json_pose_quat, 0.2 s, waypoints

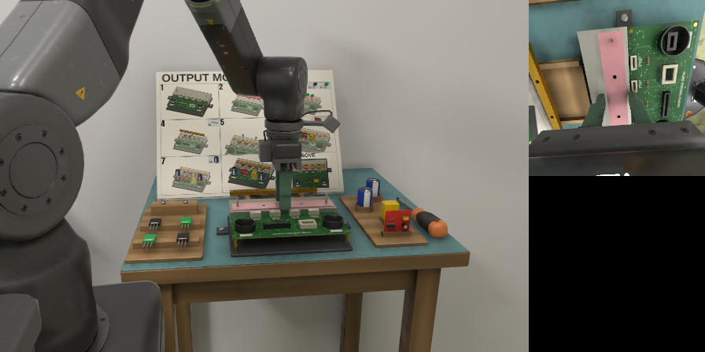R 449 -350 54, 0 0 -100, -100 8 0, 37. Base. Camera -345 -162 360, 94 -18 -30, -19 -98 0
{"arm": {"position": [0.449, -0.350, 0.054], "rotation": [0.002, 0.678, -0.735, -0.001], "gripper": 0.037}, "base": [0.000, 0.000, 0.000]}

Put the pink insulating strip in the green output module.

{"arm": {"gripper": 0.046}}
